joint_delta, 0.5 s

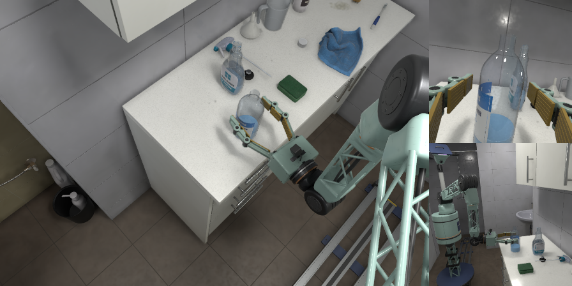R joints 59 71 114 -50 -93 -4, 690 -593 127, 99 -16 0, -16 -99 0, 117. Torso joints 275. Camera 399 -83 1001, 30 -35 -89, -71 -71 5

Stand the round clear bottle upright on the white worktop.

R551502549445475455500
